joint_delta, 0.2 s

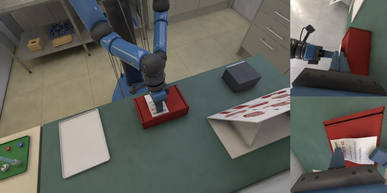R joints -24 28 73 -6 -88 -66, 613 -7 905, 25 0 -97, -97 1 -25, 0. L joints -24 -9 82 160 -18 -70, 521 -6 907, 87 -50 0, 0 0 -100, 5. Torso joints 735. Base. Camera 931 -118 1514, -55 10 -83, 32 94 -10

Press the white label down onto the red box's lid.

R500500492500505501500 L502498507483504517507
